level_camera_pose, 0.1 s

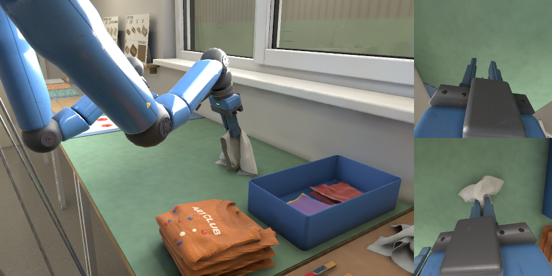R 80 300 956, 27 95 17, 54 0 -84, 9. L -176 333 1066, 26 95 17, -81 31 -51, 31. Base. Camera 1209, 0 32 95, 100 0 0
R520575489527595517554500416009 L456583517526595517419531449031 B500500500

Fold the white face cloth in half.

R524579492522596515554500416004
